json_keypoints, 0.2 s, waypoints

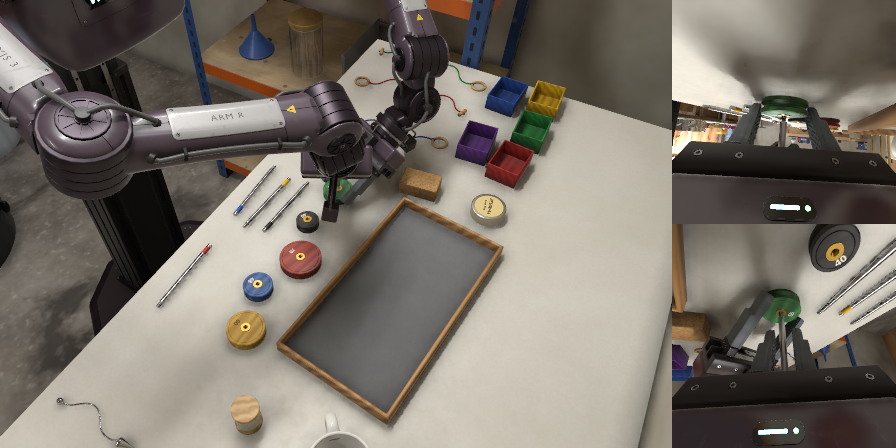R 425 125 862, -33 46 -82, -82 -58 1, 20. L 423 132 819, -27 -75 -60, 94 -34 0, 54. Camera 846 -446 1571, -38 51 -77, 81 59 0
{"right": {"points": [465.1, 69.7, 960.7, 441.2, 136.7, 862.0, 408.7, 113.8, 862.3]}, "left": {"points": [456.1, 222.1, 890.8, 458.0, 119.3, 818.6, 388.4, 144.5, 818.8]}}

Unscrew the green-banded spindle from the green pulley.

{"right": {"points": [435.4, 59.1, 961.7, 441.5, 130.4, 863.4, 402.5, 122.7, 863.4]}, "left": {"points": [455.5, 222.9, 890.9, 453.1, 121.8, 818.6, 392.4, 143.8, 818.8]}}
